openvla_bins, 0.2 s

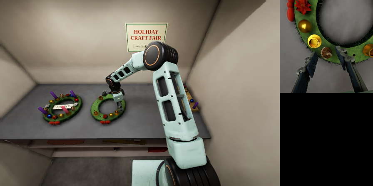R -159 112 815, 0 70 72, -45 -64 62, 53. Base. Camera 726, 0 -70 -72

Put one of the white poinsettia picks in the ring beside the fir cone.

132 110 113 128 128 128 98 128 128 128
